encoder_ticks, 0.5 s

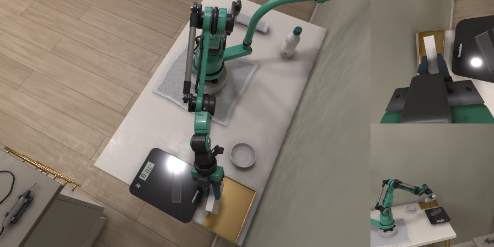R joints 25 26 124 18 59 9, 424 -141 126, 58 4 -82, -50 -77 -39, 18. Camera 498 -239 864, -37 11 -92, 30 95 0
2328,2342,3457,2258,2724,2148,18

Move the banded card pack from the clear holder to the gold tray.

2252,2477,3639,2301,2613,2345,15
